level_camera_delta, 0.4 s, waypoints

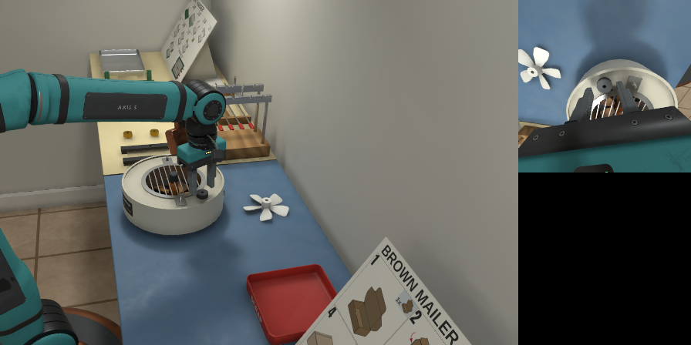R -83 718 1065, 2 100 1, -75 2 -67, 42. Camera 837, 4 53 85, 100 -8 0

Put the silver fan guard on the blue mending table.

R476472519519583479500
